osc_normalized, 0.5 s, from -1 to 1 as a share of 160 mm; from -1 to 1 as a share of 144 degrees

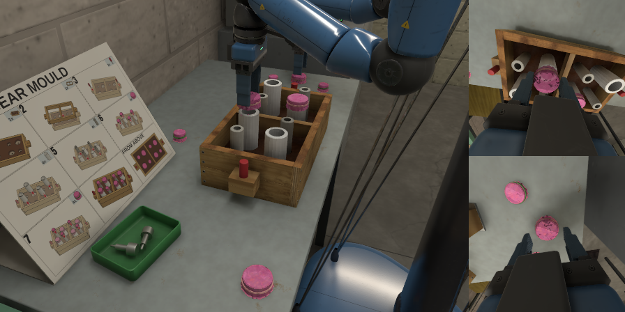R 397 -439 51, 0 0 -100, 1 -100 0, 65. L 396 103 181, 1 0 -100, 1 -100 0, 53. Base. Camera 128 869 555, 30 -77 -55, -93 -37 0

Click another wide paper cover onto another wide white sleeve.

[0.000, 0.000, 0.000, 0.000, 0.000, 0.000, -0.38, -0.006, -0.009, -0.013, 0.000, 0.000, 0.000, -0.13, 0.000, 0.000, 0.000]
